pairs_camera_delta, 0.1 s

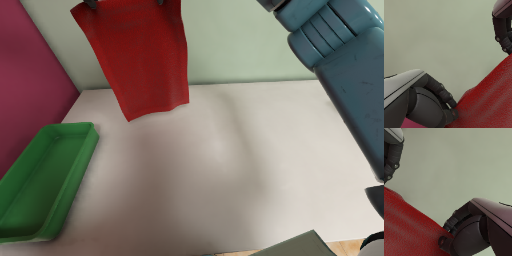R -82 -334 392, -20 33 92, -25 -93 28, 4, tips 16 42 121, 21 60 124, 4 61 124. L -238 -301 360, -2 30 95, 25 92 -28, 1, tips 16 -41 123, 21 -57 125, 4 -58 124. Base. Head -16 48. Camera 1294, 0 -67 -74

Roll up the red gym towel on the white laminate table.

R: position x=+0 y=+0 z=+0 grip=-4 thumb thumb_x=+0 thumb_y=+5 thumb_z=-2 index index_x=+0 index_y=-6 index_z=-2 middle middle_x=+0 middle_y=-2 middle_z=-1 | L: position x=+0 y=+0 z=+0 grip=-1 thumb thumb_x=+1 thumb_y=-10 thumb_z=-4 index index_x=-1 index_y=+9 index_z=-3 middle middle_x=+0 middle_y=+4 middle_z=-2 | base forward=+0 left=+0 turn_left=+0.0
